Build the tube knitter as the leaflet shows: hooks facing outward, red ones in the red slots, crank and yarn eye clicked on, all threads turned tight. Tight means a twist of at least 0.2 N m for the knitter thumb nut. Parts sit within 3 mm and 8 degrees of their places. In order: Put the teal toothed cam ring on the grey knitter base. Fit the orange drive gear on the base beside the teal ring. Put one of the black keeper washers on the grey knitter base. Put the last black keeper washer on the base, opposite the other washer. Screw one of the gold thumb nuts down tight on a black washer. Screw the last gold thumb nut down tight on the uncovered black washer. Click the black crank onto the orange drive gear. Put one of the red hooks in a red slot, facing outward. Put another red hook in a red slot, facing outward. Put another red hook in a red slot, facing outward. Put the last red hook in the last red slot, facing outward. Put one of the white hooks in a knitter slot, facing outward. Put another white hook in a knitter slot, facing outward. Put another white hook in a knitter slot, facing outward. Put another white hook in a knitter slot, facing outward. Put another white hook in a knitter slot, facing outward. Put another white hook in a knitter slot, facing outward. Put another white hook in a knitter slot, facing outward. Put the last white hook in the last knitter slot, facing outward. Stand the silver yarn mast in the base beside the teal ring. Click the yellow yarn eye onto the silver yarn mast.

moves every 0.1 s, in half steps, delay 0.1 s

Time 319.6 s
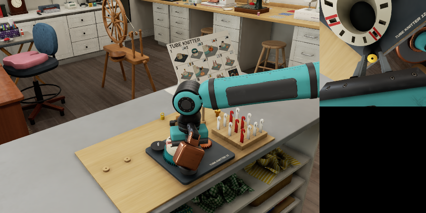C528 R518654441500600500592501539032

R503498500500388500500
R501498498500434500494
R501498498500504500500
R503498500500566500494
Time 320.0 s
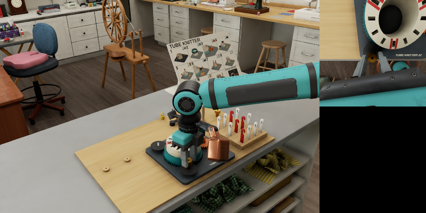C528 R518654441500600499565501576026

R503498500500612500500
R503498500500636500494
R503498500500644500500
R504498501500646500494
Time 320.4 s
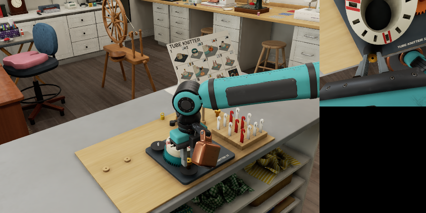C528 R518654441500600500596501529023

R504498501500646500500
R504498501498646499500
R504498501498648499500
R504498501498648499500
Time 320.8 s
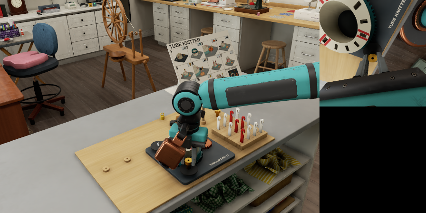C528 R518654441499600500580500440023

R506498500500648500500
R506498500500646500500
R506498500498646499500
R506498500498646499500
